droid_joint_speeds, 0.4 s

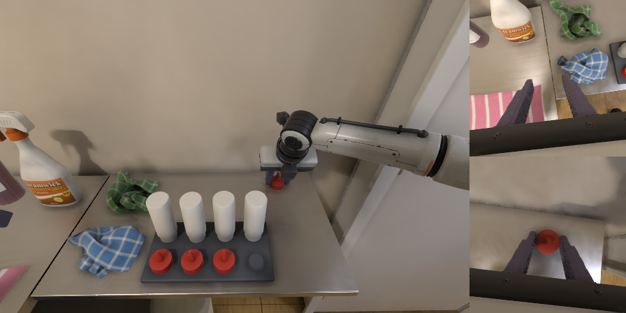R joints 87 26 -95 81 67 -70 -120, 632 -127 929, 42 0 -91, 0 -100 0, 45. L joints 63 103 -43 131 96 -80 -149, 372 408 1090, 42 0 -91, 0 -100 0, 55. Torso joints 395. Base. Head 0 37. Camera 157 0 1378, 80 0 -60, 0 -100 0

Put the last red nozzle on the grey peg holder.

[0.10, 0.02, 0.06, 0.04, 0.08, -0.12, -0.03, 0.68, 0.00, 0.00, 0.00, 0.00, 0.00, 0.00, 0.00, 0.57, 0.000, 0.000, 0.000, 0.000, 0.00, 0.00]
